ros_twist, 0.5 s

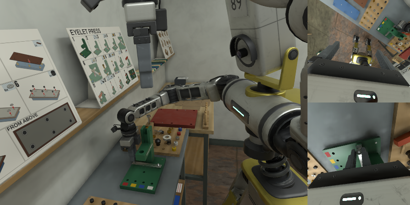R 478 -230 882, -3 1 -100, -31 -95 0, 17. L 376 147 1347, 0 0 -100, 0 -100 0, 110. Base. Camera 369 530 1429, -1 -94 -35, -100 4 -8

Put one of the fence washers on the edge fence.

right_twist: {linear: {x: -0.001, y: -0.001, z: -0.038}, angular: {x: 0.00, y: 0.00, z: 0.00}}
right_gripper: {position: 0.000}
left_twist: {linear: {x: 0.000, y: 0.000, z: 0.000}, angular: {x: 0.00, y: 0.00, z: 0.00}}
left_gripper: {position: 0.110}
cmd_vel: {linear: {x: 0.000, y: 0.000}, angular: {z: 0.000}}
